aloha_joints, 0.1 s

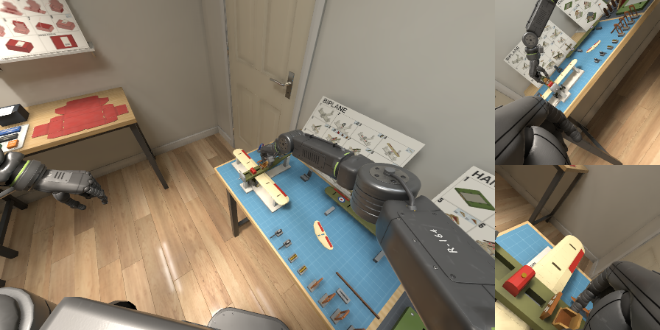R joints 77 4 -99 43 92 -37 -7, 666 33 900, 0 0 -100, 72 70 0, 10, tips 12 23 105, 13 54 106, 5 38 53, -9 36 47, -19 36 42. L joints 82 114 -87 113 126 -69 -70, 301 449 1043, 0 0 -100, -50 87 0, 22, tips 12 -15 104, 13 -64 105, 5 -37 62, -8 -34 55, -18 -33 50. Torso joints 773. Base. Head 10 46. Camera 132 17 1443, 68 12 -72, 18 -98 0
[1.433, 1.993, -1.523, 1.971, 2.195, -1.201, -1.213, 0.28, 0.012, -0.015, 0.104, 0.013, -0.064, 0.105, 0.005, -0.037, 0.062, -0.008, -0.034, 0.055, -0.018, -0.033, 0.050, 1.345, 0.069, -1.724, 0.744, 1.607, -0.647, -0.114, 0.13, 0.012, 0.023, 0.105, 0.013, 0.054, 0.106, 0.005, 0.038, 0.053, -0.009, 0.036, 0.047, -0.019, 0.036, 0.042, 0.773, 0.000, 0.000, 0.000, 0.180, 0.808]

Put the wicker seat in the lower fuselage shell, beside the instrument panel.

[1.433, 1.994, -1.523, 1.971, 2.195, -1.201, -1.213, 0.28, 0.012, -0.015, 0.104, 0.013, -0.064, 0.105, 0.005, -0.037, 0.062, -0.008, -0.034, 0.055, -0.018, -0.033, 0.049, 1.366, 0.085, -1.727, 0.780, 1.598, -0.658, -0.086, 0.17, 0.012, 0.020, 0.105, 0.013, 0.056, 0.106, 0.005, 0.038, 0.053, -0.009, 0.035, 0.047, -0.018, 0.036, 0.042, 0.773, 0.000, 0.000, 0.000, 0.180, 0.808]
